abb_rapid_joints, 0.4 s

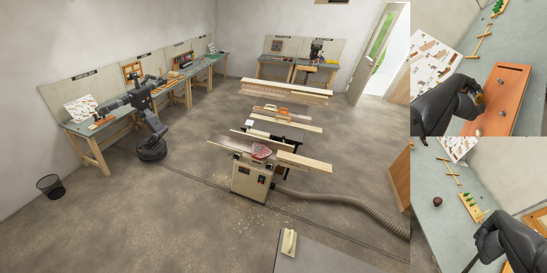R joints 81 104 -70 117 107 -62 -16, 336 -430 1068, 0 0 -100, 88 47 0, 0, tips 21 44 80, 17 48 125, 6 44 75, -10 40 67, -22 38 60. L joints 88 90 -104 109 102 -39 -30, 386 396 906, 0 1 -100, -78 63 1, 19, tips 15 -33 124, 24 -68 125, 5 -66 124, -10 -40 60, -21 -40 55. Torso joints 320. Base. Camera -1996 1817 2289, 37 -71 -59, -89 -45 -1
T_ROB_R: MoveAbsJ [81.2,104.0,-69.9,116.9,106.9,-62.3,-16.3], vmax, fine, tool0;
T_ROB_R: g_MoveTo 0.0;
T_ROB_R: Set_thumb [21.3,44.4,80.0];
T_ROB_R: Set_index [17.1,48.4,124.7];
T_ROB_R: Set_middle [6.2,43.8,74.6];
T_ROB_R: Set_ring [-9.8,40.4,66.6];
T_ROB_R: Set_little [-22.2,38.3,60.1];
T_ROB_L: MoveAbsJ [87.6,89.7,-104.5,108.6,101.8,-39.1,-29.6], vmax, fine, tool0;
T_ROB_L: g_MoveTo 18.8;
T_ROB_L: Set_thumb [15.0,-33.2,123.6];
T_ROB_L: Set_index [23.5,-67.9,125.2];
T_ROB_L: Set_middle [5.2,-66.0,124.4];
T_ROB_L: Set_ring [-10.0,-40.1,60.4];
T_ROB_L: Set_little [-20.9,-40.1,54.7];
Set_torso [319.8];
Set_base [0.0,0.0,0.0];

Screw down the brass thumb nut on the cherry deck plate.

T_ROB_R: MoveAbsJ [81.0,104.1,-70.3,116.9,106.8,-61.9,-16.5], vmax, fine, tool0;
T_ROB_R: Set_thumb [21.4,44.4,80.4];
T_ROB_R: Set_index [17.6,48.5,124.6];
T_ROB_R: Set_middle [6.3,43.7,75.0];
T_ROB_R: Set_ring [-9.7,40.3,66.9];
T_ROB_R: Set_little [-22.2,38.3,60.0];
T_ROB_L: MoveAbsJ [88.1,78.4,-104.3,90.5,127.7,-64.1,-84.3], vmax, fine, tool0;
T_ROB_L: g_MoveTo 4.1;
T_ROB_L: Set_thumb [17.1,-50.3,117.3];
T_ROB_L: Set_index [22.5,-58.4,123.1];
T_ROB_L: Set_middle [5.4,-57.5,121.2];
T_ROB_L: Set_ring [-10.0,-41.1,57.4];
T_ROB_L: Set_little [-21.3,-41.1,51.3];
Set_torso [322.1];
